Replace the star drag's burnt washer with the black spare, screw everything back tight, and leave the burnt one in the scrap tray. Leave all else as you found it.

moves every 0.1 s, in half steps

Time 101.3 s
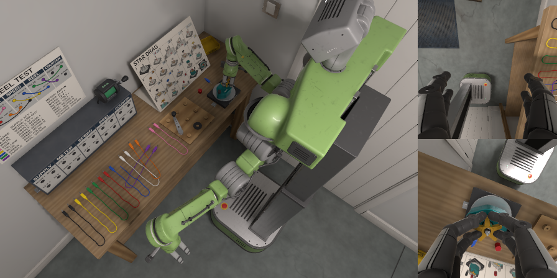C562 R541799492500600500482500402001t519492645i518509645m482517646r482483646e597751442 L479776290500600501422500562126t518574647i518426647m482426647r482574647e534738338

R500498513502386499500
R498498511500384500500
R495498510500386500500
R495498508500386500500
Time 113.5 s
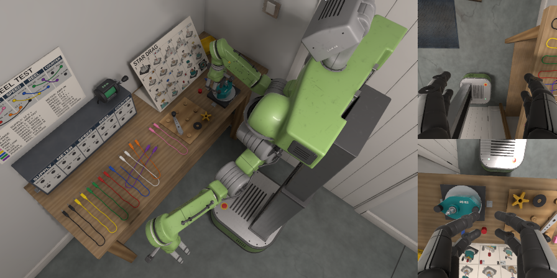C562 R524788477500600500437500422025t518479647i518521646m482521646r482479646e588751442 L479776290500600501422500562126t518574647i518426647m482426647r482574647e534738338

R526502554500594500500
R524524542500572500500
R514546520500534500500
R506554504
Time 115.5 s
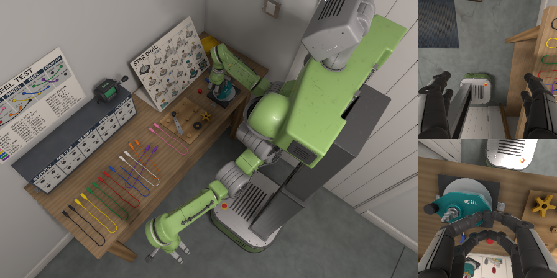C562 R525804484500600500452500412011t519486646i518513646m482505643r482495643e589759444 L479776290500600501422500562126t518574647i518426647m482426647r482574647e534738338

hold
hold
hold
R502498493500454500500t500524488i500465480m500475485r500525485
R500498487500408500500t500522489i500468482m500478487r500522487
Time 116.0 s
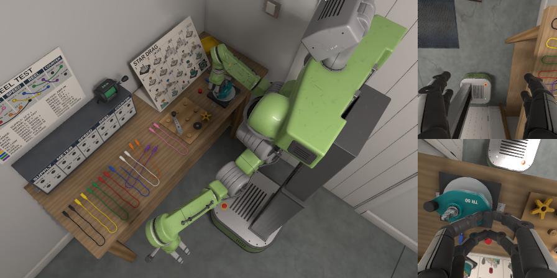C562 R525803483500600500464500407011t519486646i518513646m482505643r482495643e589758443 L479776290500600501422500562126t518574647i518426647m482426647r482574647e534738338

R503498484500388500500t500520490i500470484m500480488r500520488
R505498483500388500500t500519491i500472485m500481489r500519489
R507498485500386500500t500518491i500473486m500482490r500518490
R512498485500386500500t500518492i500473487m500483491r500517491
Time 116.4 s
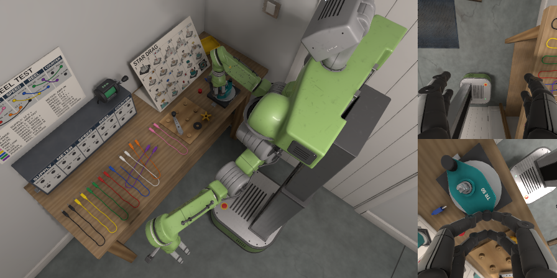C562 R525803479500600500544500410011t519486646i518514646m482505643r482495643e591757442 L479776290500600501422500562126t518574647i518426647m482426647r482574647e534738338

R515498488501386502500t500517492i500474487
R515498490501386502500r500516491
R519498493500386500500i500475488m500484492
R520498497500386500500
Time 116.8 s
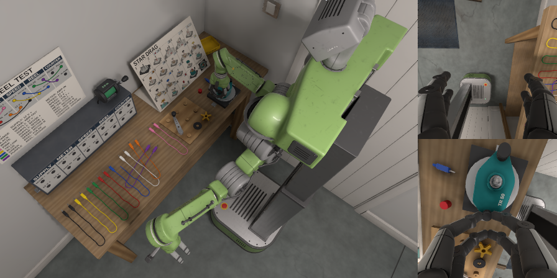C562 R528803477500600500596500471011t519486646i518513646m482505643r482495643e594755439 L479776290500600501422500562126t518574647i518426647m482426647r482574647e534738338

R520500501500386500500
R518498504502386499500
R517498506502386499500
R517498511500386500500t500516493m500484492r500515492
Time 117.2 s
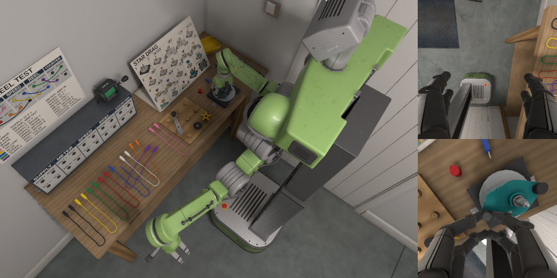C562 R532803478500600500586500551012t519486646i518514646m482506643r482495643e597753438 L479776290500600501422500562126t518574647i518426647m482426647r482574647e534738338

R514498514500386500500
R512498515500394500500t500512495i500481492m500488494r500512494
R508498510500426500500t500505498i500493498m500496498r500504498
R504500505500464500500t500500499i500501500m500501500r500499500
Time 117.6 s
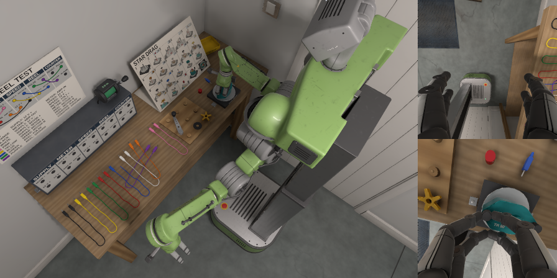C562 R534803480500600500531500595012t519485646i518514647m482506643r482495643e598750438 L479776290500600501422500562126t518574647i518426647m482426647r482574647e534738338

R503500501500494500500t500499500i500501500m500501500r500499500
R501500497500516500500t500499500i500502500m500502500r500499500
R499500492501556502500t500498500i500502500m500502500r500498500
R495500487501596502500t500497500i500503500m500503500r500497500
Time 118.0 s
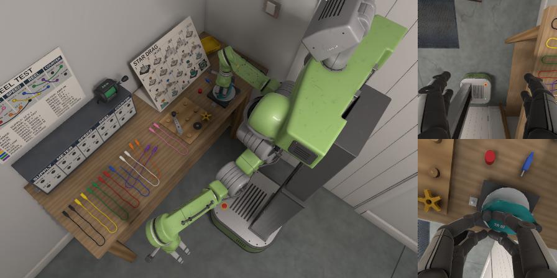C562 R534803480500600500543500590017t519483646i518516647m482508644r482493644e598751438 L479776290500600501422500562126t518574647i518426647m482426647r482574647e534738338

R491498486500618500500
R487498488498620501500t500499500i500502500m500505501r500494501
R486500492498622501500m500507502r500493502
R484500497500622500500m500507502r500492502
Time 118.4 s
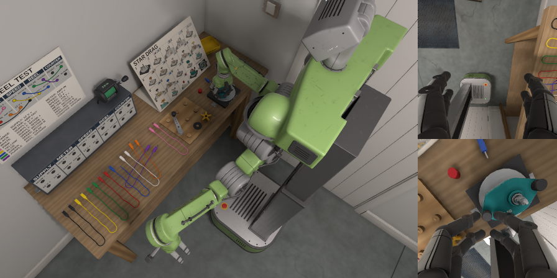C562 R531803477500600500597500526022t519481646i518519647m482513645r482487645e596754438 L479776290500600501422500562126t518574647i518426647m482426647r482574647e534738338

R483498500500620500500i500501500m500506502
R484498504500620500500r500496501
R486498507501620502500
R489500510501622502500
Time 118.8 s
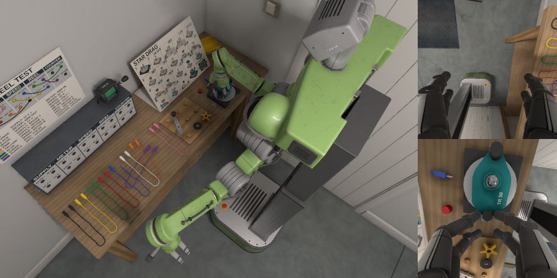C562 R527803478500600500582500442022t519481646i518519647m482519646r482482646e592756440 L479776290500600501422500562126t518574647i518426647m482426647r482574647e534738338

R493500515500622500500m500501500
R494498517498620501500
R498498518499620503500
R503498518500620500500
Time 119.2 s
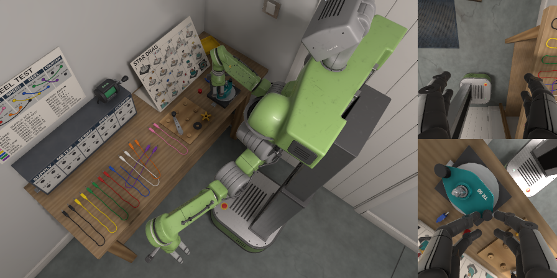C562 R525803481500600500507500400023t519481646i518520647m482519646r482481646e590758442 L479776290500600501422500562126t518574647i518426647m482426647r482574647e534738338

R507498519500620500500
R511500517500622500500t500502500i500496499m500498500r500502500
R514500514500622500500t500504500i500494499m500495500r500504500
R515500512500614500500t500504500i500495500
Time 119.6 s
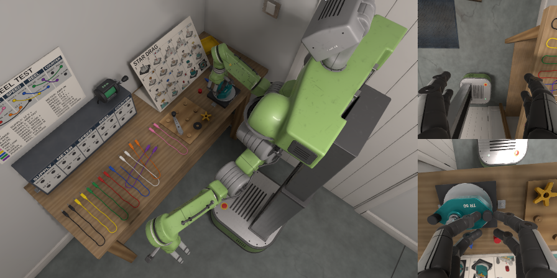C562 R527803485500600500427500431018t519483646i518517646m482518646r482483646e589759444 L479776290500600501422500562126t518574647i518426647m482426647r482574647e534738338

R511498507500576500500t500504500i500496500m500495500r500504500
R508498504500536500500t500504500i500501500m500495500r500504500
R503500501500506500500t500501500i500498499m500499500r500501500
R499500498500486500500t500507497i500488495m500491496r500509496
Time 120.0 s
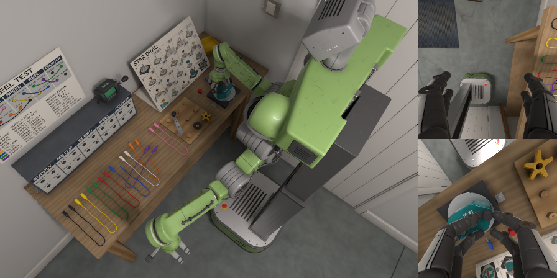C562 R528803486500600500408500461015t519485647i518517647m482513647r482487646e590760444 L479776290500600501422500562126t518574647i518426647m482426647r482574647e534738338

R495500493500444500500t500512494i500479491m500483492r500517492
R490498491500402500500t500517492i500475488m500479489r500521489
R491498486500382500500m500485492r500515493
R494498483500380500500i500475488m500485492r500515492
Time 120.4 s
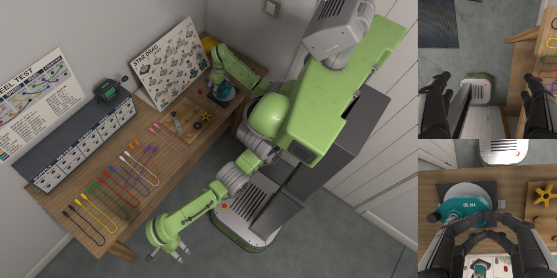C562 R526803484500600500446500416012t519486646i518514646m482505643r482494643e589759444 L479776290500600501422500562126t518574647i518426647m482426647r482574647e534738338

R497498482500380500500t500517493r500515493
R502498482500378500500
R506498483500378500500
R509498484500380500500
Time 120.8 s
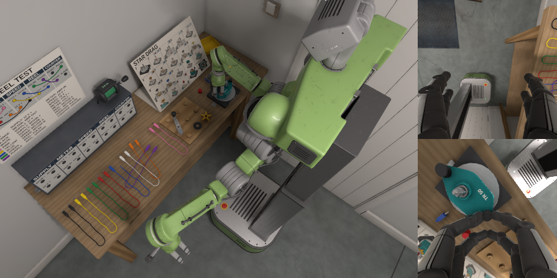C562 R525803481500600500520500402012t519486646i518514646m482505643r482494643e590757442 L479776290500600501422500562126t518574647i518426647m482426647r482574647e534738338

R513498484500380500500
R517498487500380500500
R518498491500380500500
R519498495500380500500
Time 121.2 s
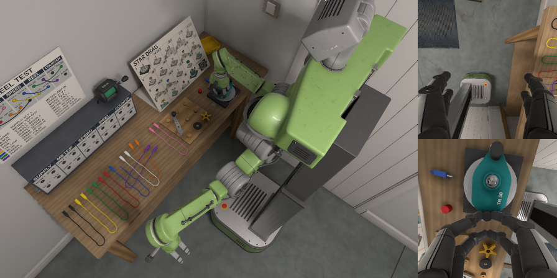C562 R528803477500600501593500462012t519486647i518514646m482505643r482495643e594755440 L479776290500600501422500562126t518574647i518426647m482426647r482574647e534738338

R521498499500378500500
R522498502500378500500
R520498508500380500500
R519500510500380500500
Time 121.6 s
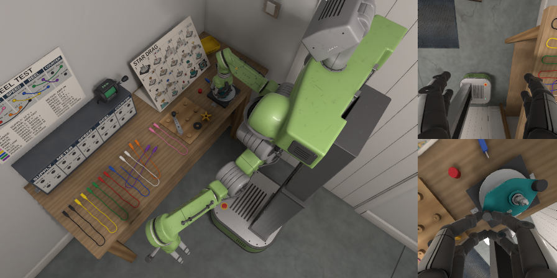C562 R532803478499600500588500547012t519486647i518514646m482505643r482495643e597753438 L479776290500600501422500562126t518574647i518426647m482426647r482574647e534738338

R516498513502378499500
R512498515502386499500t500513494i500482492m500489494r500511494
R509498512500422500500t500505498i500494498m500496498r500504498
R505498507500462500500t500499500i500501500m500501500r500499500
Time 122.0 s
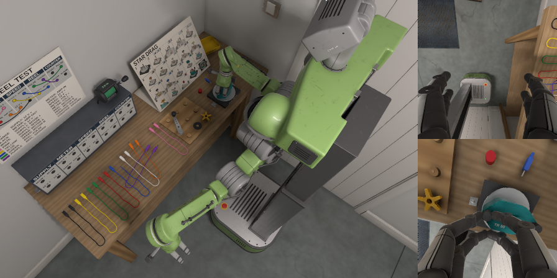C562 R534803480500600500535500594012t519486647i518514646m482505643r482494643e598750438 L479776290500600501422500562126t518574647i518426647m482426647r482574647e534738338

Rt500499500i500501500m500501500r500499500
Rt500499500i500502500m500501500r500498500
R502500499500500500500t500498500i500502500m500502500r500498500
Rt500496500i500504500m500503500r500496500
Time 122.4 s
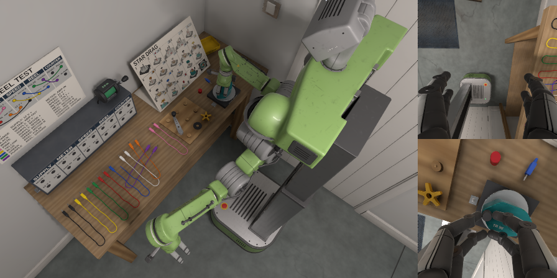C562 R534803480500600500526500597018t519483647i518517646m482508643r482492643e598750438 L479776290500600501422500562126t518574647i518426647m482426647r482574647e534738338

Rm500503500r500497500
Rt500498500i500501500m500507502r500494502
Rm500508502r500493502
R504498499500504500500i500499500m500507502r500493502
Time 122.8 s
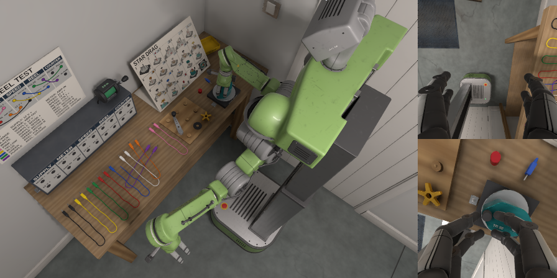C562 R534803480500600500526500597023t519480647i518519646m482514645r482486645e598750438 L479776290500600501422500562126t518574647i518426647m482426647r482574647e534738338

R504498499500514500500i500501500m500505502r500495502
R500500494500550500500i500501500
R493500488500590500500m500502501r500498501
R491500486500614500500
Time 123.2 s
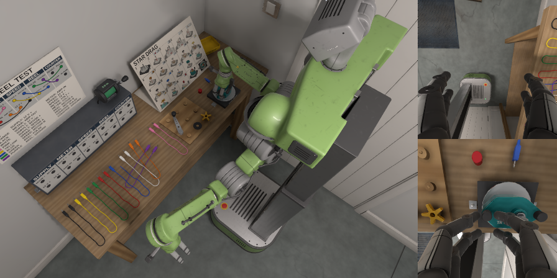C562 R533803479500600500566500575023t519480647i518520646m482519647r482481647e597751438 L479776290500600501422500562126t518574647i518426647m482426647r482574647e534738338

R487498488501620502500
R486500492501620502500
R485500495500620500500
R485498499498620501500
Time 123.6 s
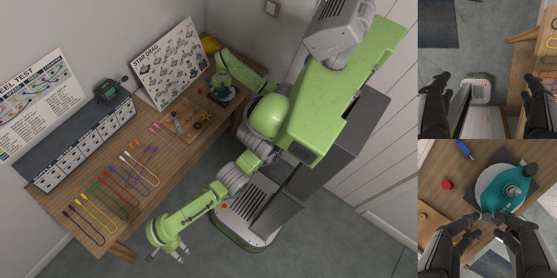C562 R529803477500600500600500498023t519480647i518520646m482519647r482481647e595754439 L479776290500600501422500562126t518574647i518426647m482426647r482574647e534738338

R484498504500622500500
R486498507501622502500
R487500511501620502500
R490498514500620500500
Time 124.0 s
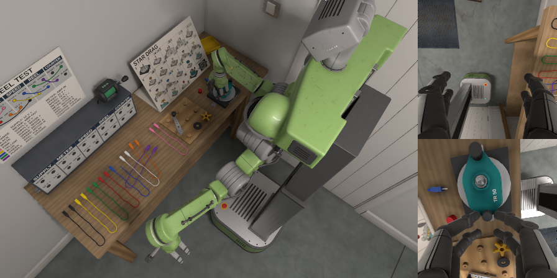C562 R526803479500600501562500421023t519480647i518520647m482519647r482481647e592756441 L479776290500600501422500562126t518574647i518426647m482426647r482574647e534738338

R494498517498620501500
R498498518499620503500
R503500518500622500500
R506500517500622500500
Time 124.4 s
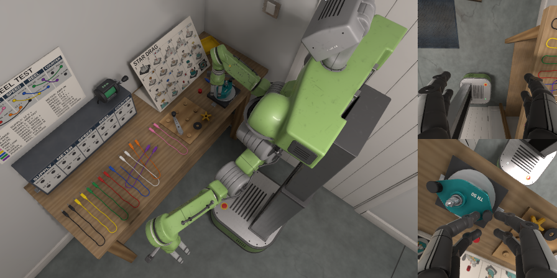C562 R525803482500600500489500401023t519480647i518520646m482519647r482481647e589758443 L479776290500600501422500562126t518574647i518426647m482426647r482574647e534738338

R508498516500620500500t500503500i500499500m500498500r500502500
R512498515500620500500t500506500i500495500m500495500r500505500
R516500513500618500500m500495500
R514500508500586500500t500506500i500495500m500495500r500505500
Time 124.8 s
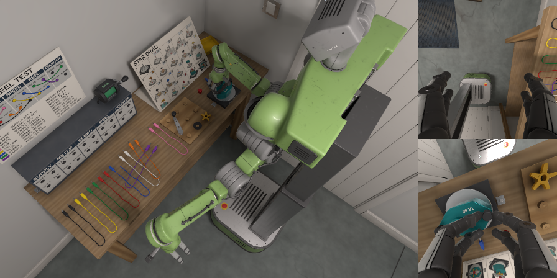C562 R527803485500600500413500452016t519485647i518516647m482515647r482485647e589759444 L479776290500600501422500562126t518574647i518426647m482426647r482574647e534738338

R508500504500544500500t500501499i500495500m500495500r500505500
R503498501500512500500t500506497i500492497m500493497r500507497
R502498499500492500500t500513494i500483493m500485493r500515493
R496500495500452500500t500519491i500476487m500479488r500521488
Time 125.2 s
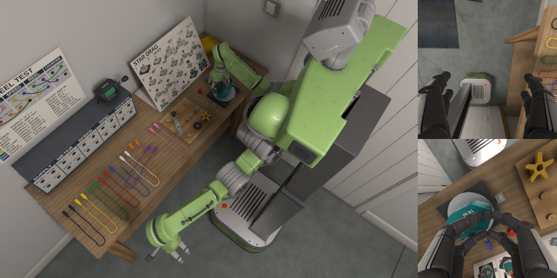C562 R528803486500600500409500459013t519486647i518515647m482507644r482493644e589760444 L479776290500600501422500562126t518574647i518426647m482426647r482574647e534738338

R490498491500408500500t500518492i500476488m500483491r500517491
R491498486500384500500t500518492i500476488
R494498483500380500500
R497498482500380500500
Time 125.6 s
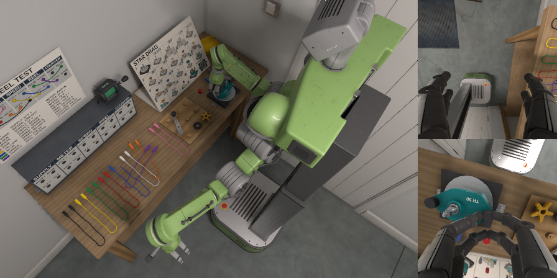C562 R525803483500600500472501404011t519486646i518514646m482505643r482495643e589758443 L479776290500600501422500562126t518574647i518426647m482426647r482574647e534738338

R502498482500380500500
R504498482500378500500
R508498482500378500500
R513498484500380500500
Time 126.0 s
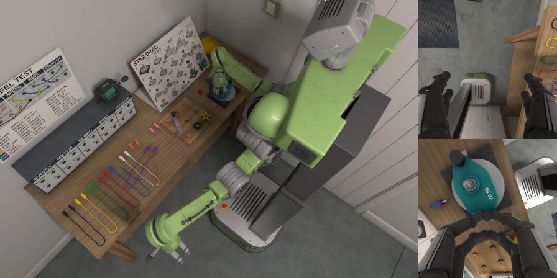C562 R525803479500600501547501412011t519486646i518514646m482505643r482495643e591757441 L479776290500600501422500562126t518574647i518426647m482426647r482574647e534738338

R517498487500380500500
R518498491500380500500
R519498495500380500500
R521498499500380500500
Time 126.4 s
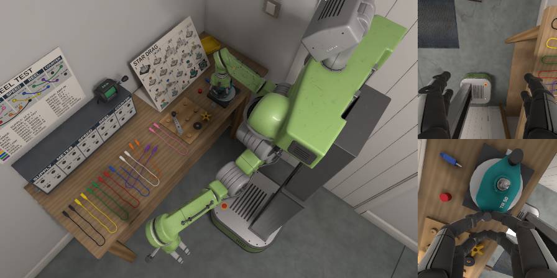C562 R529803477500600500600500490011t519487646i518514646m482505643r482495643e594755439 L479776290500600501422500562126t518574647i518426647m482426647r482574647e534738338

R522498502500378500500
R522498507500378500500
R519498510502380499500
R516498513502380499500
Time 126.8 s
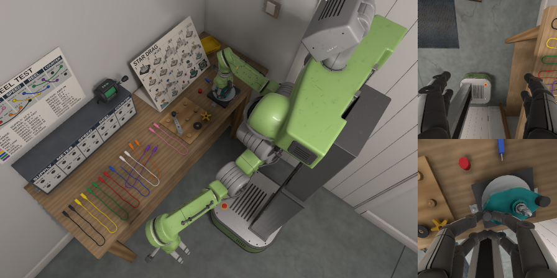C562 R532803478500600500578500562011t519486646i518514646m482505643r482495643e597752438 L479776290500600501422500562126t518574647i518426647m482426647r482574647e534738338

R513498517500382500500t500515494i500479491m500487494r500513494
R509498512500414500500t500507498i500491497m500494498r500506498
R505498507500456500500t500499500i500501500m500501500r500499500
R503498503500488500500i500501500
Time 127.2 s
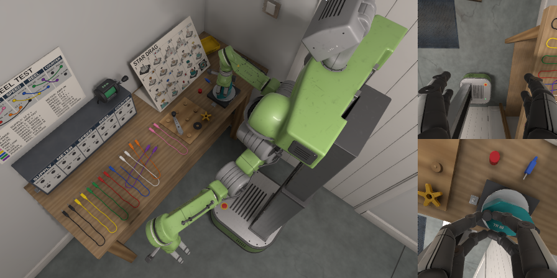C562 R534803480500600500528500596013t519485647i518515647m482506644r482494644e598750438 L479776290500600501422500562126t518574647i518426647m482426647r482574647e534738338

R502500499500508500500t500498499i500502499m500502499r500498499
R500500494500548500500i500502500m500502500r500498500
R495500487500592500500t500497500i500504500m500504500r500496500
R491500486500616500500t500497500i500503500m500503500r500497500
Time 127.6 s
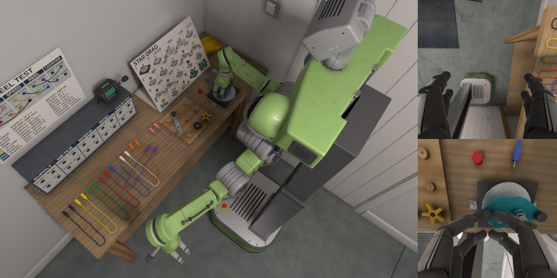C562 R533803479500600500566500575020t519482647i518518646m482509643r482490643e598751438 L479776290500600501422500562126t518574647i518426647m482426647r482574647e534738338

R487498488500620500500i500501500m500504501r500496501
R486498492500620500500t500499500m500506502r500494502
R485500495501622502500i500500501m500507503r500493503
R485500499501622502500i500501500m500506502r500494502
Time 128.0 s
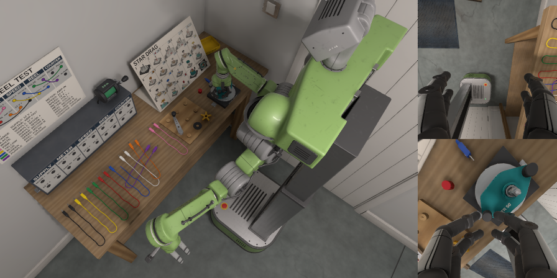C562 R529803477500600500600500497022t519480647i518519647m482516645r482484645e595754439 L479776290500600501422500562126t518574647i518426647m482426647r482574647e534738338

R484498504500620500500m500504501
R486498507498620501500m500503501r500498501
R487500511498620501500r500498501
R490500514500622500500
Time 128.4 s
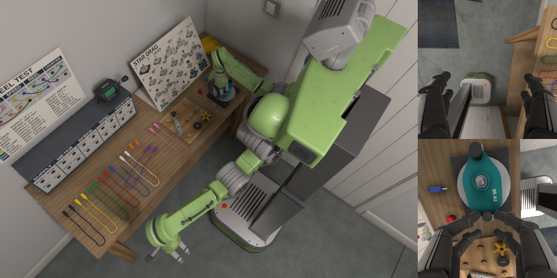C562 R526803478500600500570500429023t519480647i518520646m482519646r482481646e592756441 L479776290500600501422500562126t518574647i518426647m482426647r482574647e534738338

R494498517500622500500
R498498518501620502500
R503498518501620502500
R506500517500620500500
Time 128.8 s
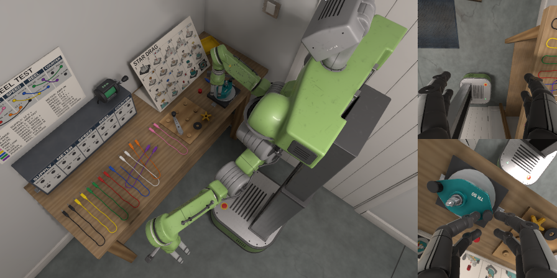C562 R525803482500600500489500401023t519480647i518520646m482519647r482481647e589758443 L479776290500600501422500562126t518574647i518426647m482426647r482574647e534738338

R510498515500620500500t500502500i500499500m500498500r500502500
R512498515500620500500t500505500i500496500m500495500r500505500
R516500513498618501500t500505500
R512500508498586501500t500505500i500496500m500495500r500506500
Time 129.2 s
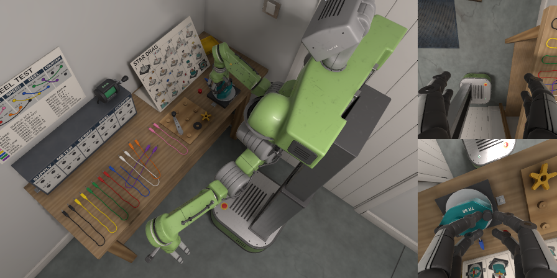C562 R527803485500600500417500444017t519484647i518517646m482516647r482484647e589759444 L479776290500600501422500562126t518574647i518426647m482426647r482574647e534738338

R508500504500546500500t500501500i500496500m500495500r500505500
Rt500503499i500497499m500497499r500503499
R502498499500504500500t500509496i500488495m500489495r500511495
Rt500516493i500480491m500481490r500519490
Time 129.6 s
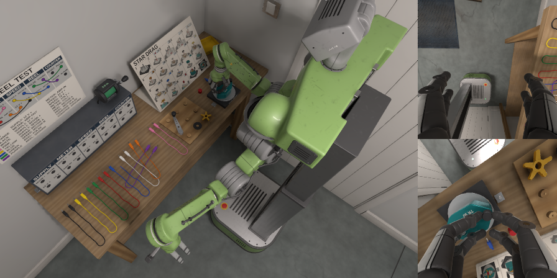C562 R528803486500600500407500462013t519485647i518515646m482508644r482493644e590760444 L479776290500600501422500562126t518574647i518426647m482426647r482574647e534738338

Rt500518491i500477489m500480489r500520489
Rt500518492m500484492
R502498499500494500500i500477489r500516492
R501498497500486500500
